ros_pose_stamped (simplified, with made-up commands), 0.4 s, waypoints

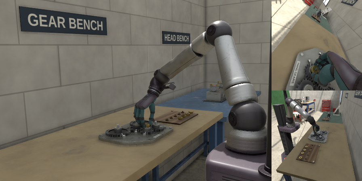R 524 -64 913, 0 0 -100, 27 96 0, 23, tips 15 27 124, 22 66 126, 4 63 126, -12 61 122, -27 63 109. Base. Camera -191 924 1241, 61 -78 -14, -79 -61 -3
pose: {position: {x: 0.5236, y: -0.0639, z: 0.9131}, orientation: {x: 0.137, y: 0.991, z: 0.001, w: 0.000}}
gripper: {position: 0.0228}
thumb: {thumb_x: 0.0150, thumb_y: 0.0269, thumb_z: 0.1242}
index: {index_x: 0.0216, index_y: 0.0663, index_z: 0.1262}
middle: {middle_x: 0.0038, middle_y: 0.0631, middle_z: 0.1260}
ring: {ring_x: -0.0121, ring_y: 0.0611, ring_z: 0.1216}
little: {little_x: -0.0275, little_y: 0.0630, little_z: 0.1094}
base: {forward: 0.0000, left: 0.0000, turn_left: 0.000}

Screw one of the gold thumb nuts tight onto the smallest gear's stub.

pose: {position: {x: 0.5235, y: -0.0646, z: 0.9129}, orientation: {x: 0.137, y: 0.991, z: 0.001, w: 0.000}}
gripper: {position: 0.0037}
thumb: {thumb_x: 0.0175, thumb_y: 0.0552, thumb_z: 0.1152}
index: {index_x: 0.0207, index_y: 0.0480, index_z: 0.1200}
middle: {middle_x: 0.0048, middle_y: 0.0576, middle_z: 0.1224}
ring: {ring_x: -0.0121, ring_y: 0.0577, ring_z: 0.1216}
little: {little_x: -0.0274, little_y: 0.0597, little_z: 0.1094}
